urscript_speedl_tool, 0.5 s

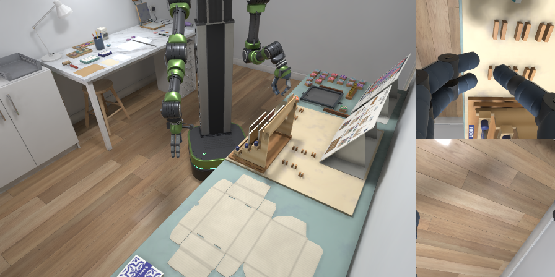R -171 872 1055, 0 98 -19, -7 -19 -98, 126, tips 0 -75 146, 12 74 147, -12 74 147. L 386 768 1395, -3 99 -15, 80 -7 -59, 14, tips 0 16 146, 12 -14 146, -12 -15 146. Base. Camera 914, -2 61 79, 100 3 0

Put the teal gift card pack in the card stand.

speedl(in_tool([0.000, 0.000, 0.000, 0.00, 0.00, 0.00]), a=5) # right
rq_move(0) # right
set_thumb([0.000, 0.000, 0.000]) # right
set_index([0.000, 0.000, 0.000]) # right
set_middle([0.000, 0.000, 0.000]) # right
speedl(in_tool([0.139, 0.046, 0.023, 0.09, -0.06, -0.02]), a=5) # left
rq_move(228) # left
set_thumb([0.000, 0.000, 0.000]) # left
set_index([0.000, 0.000, 0.000]) # left
set_middle([0.000, 0.000, 0.000]) # left
set_base([0.000, 0.000, 0.000])
